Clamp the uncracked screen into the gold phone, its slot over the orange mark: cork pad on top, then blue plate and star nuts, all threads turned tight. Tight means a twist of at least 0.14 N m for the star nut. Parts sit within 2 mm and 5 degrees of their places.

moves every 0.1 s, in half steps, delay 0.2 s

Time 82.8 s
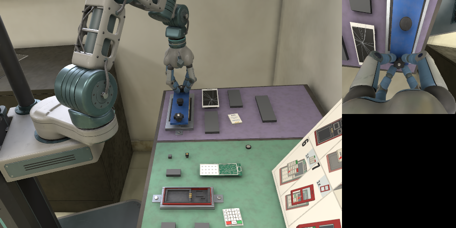C534 R497632491500600500441500580027t500477657i522500656m500523658r478500657e461530439

R500498500500614500500
R500498500500614500500r515500493
R500500500500612500500
R500500500500612500500e499506496
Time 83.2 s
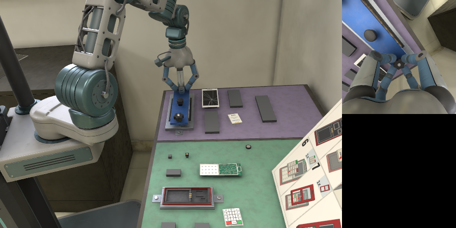C534 R497632490500600500520500598027t500477657i521500656m500523658r479500657e462529439

R500498500500614502500
R500498500500614502500
R500500500500612500500
R500498500500612500500
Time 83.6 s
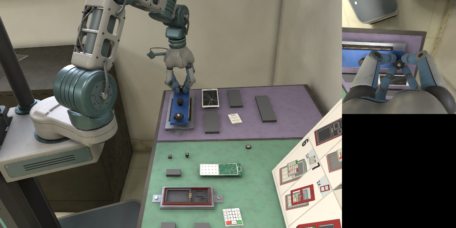C534 R497632491500600500586500551027t500477657i521500656m500523658r479500657e462530439

R502498500500614500500
R502500500500614500500
R500498500500612500500e499502496
R502498500500612500500
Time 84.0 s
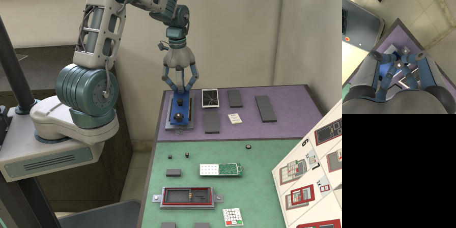C534 R497632491500600500596500471027t500477657i521500656m500523658r479500657e462529440

R502500500500614500500
R500500500500614500500
R500498498500612500500
R501498498500610498500
